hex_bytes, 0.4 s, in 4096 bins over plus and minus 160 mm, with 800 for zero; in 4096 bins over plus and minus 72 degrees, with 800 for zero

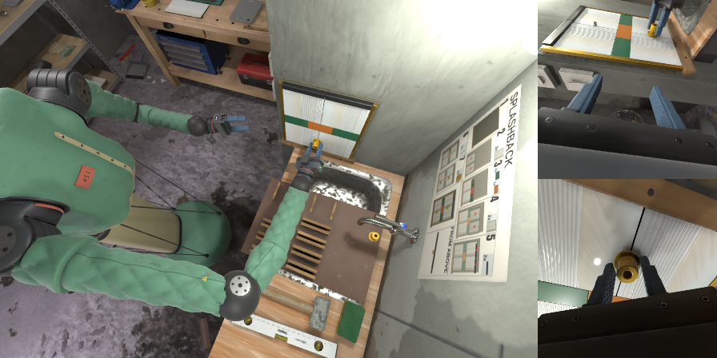R 109 938 521, 37 0 93, -81 49 33, 37. L -195 855 601, 100 0 0, 0 100 8, 70. Base. Camera 1053, -10 93 37, 99 10 0

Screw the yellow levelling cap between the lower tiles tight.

7F87FD8017FF8062EFAB08008008008008008005E2800800800
